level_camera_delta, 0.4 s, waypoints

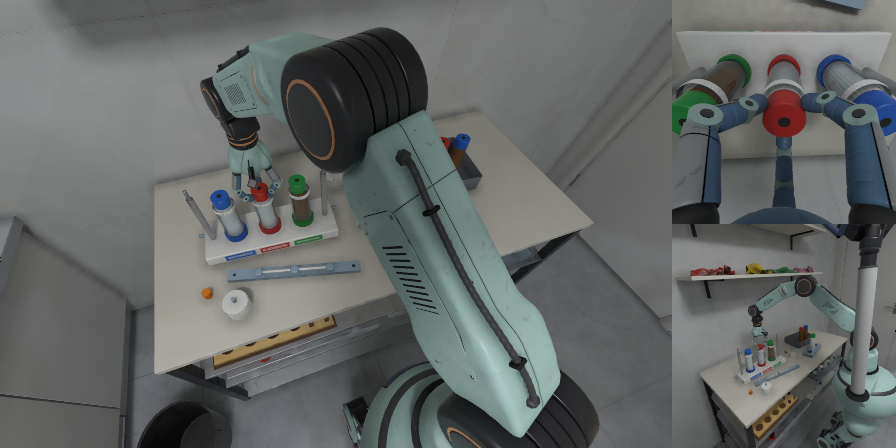R -187 554 489, 0 100 0, -97 0 25, 38, tips 0 -27 147, 24 13 146, -23 13 147. Base. Head -19 55. Camera 747, 0 82 57, 100 0 0

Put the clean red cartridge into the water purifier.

R500502500500500500522t500488500i510505500m490505500 B500500500
